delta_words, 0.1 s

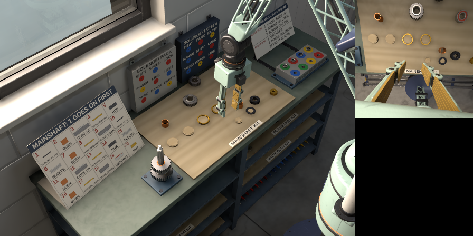R 185 1379 1323, -1 100 -2, 80 2 59, 60. Camera 1531, -1 74 68, 100 2 0

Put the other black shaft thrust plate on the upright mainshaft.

R right 43 down 22 away 39 tipaway 1 cw 1 tipright 1
